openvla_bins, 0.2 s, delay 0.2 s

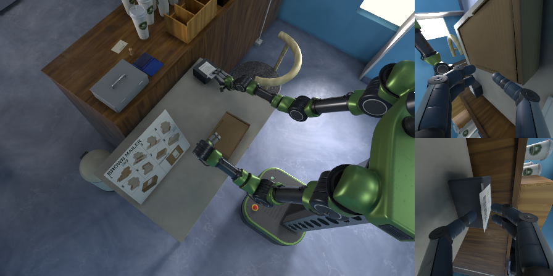R 53 -392 1590, -72 -55 43, -11 -51 -85, 25, tips 0 -22 145, 12 21 147, -12 21 146. L 32 5 1359, 42 -39 82, -61 54 58, 29, tips 0 24 145, 12 -23 147, -12 -23 146. Base. Camera 2170, 4 -39 -92

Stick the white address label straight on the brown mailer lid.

128 128 128 128 128 128 33 128 129 128 128 127 128 128 127 128 128 128 128 128 128 128 59 128 128 128 128 128 128 128 128 128 128 128 128
